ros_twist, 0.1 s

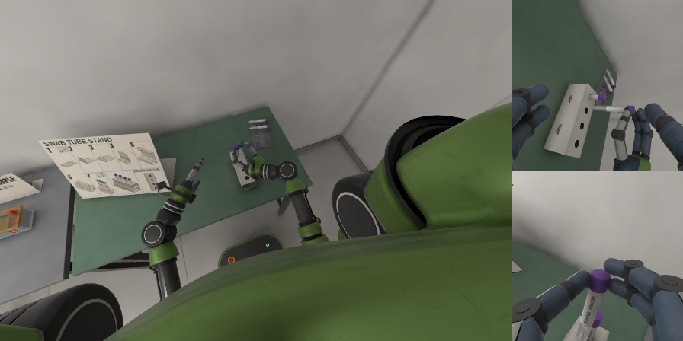R 506 -102 207, 94 34 0, 32 -87 37, 14, tips 0 -15 146, 12 15 146, -12 17 147. L 443 75 226, 75 -48 -45, 17 -52 84, 93, tips 0 56 146, 12 -55 146, -12 -54 147. Base. Camera 89 -23 832, 42 -16 -89, -36 -93 0

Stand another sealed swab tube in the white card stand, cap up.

right_twist: {linear: {x: -0.008, y: -0.012, z: -0.018}, angular: {x: 0.05, y: 0.12, z: 0.00}}
right_gripper: {position: 0.011}
right_thumb: {thumb_x: 0.000, thumb_y: 0.000, thumb_z: 0.000}
right_index: {index_x: 0.000, index_y: 0.000, index_z: 0.000}
right_middle: {middle_x: 0.000, middle_y: 0.011, middle_z: 0.000}
left_twist: {linear: {x: 0.000, y: 0.000, z: 0.000}, angular: {x: 0.00, y: 0.00, z: 0.00}}
left_gripper: {position: 0.093}
left_thumb: {thumb_x: 0.000, thumb_y: 0.000, thumb_z: 0.000}
left_index: {index_x: 0.000, index_y: 0.000, index_z: 0.000}
left_middle: {middle_x: 0.000, middle_y: 0.000, middle_z: 0.000}
cmd_vel: {linear: {x: 0.000, y: 0.000}, angular: {z: 0.00}}
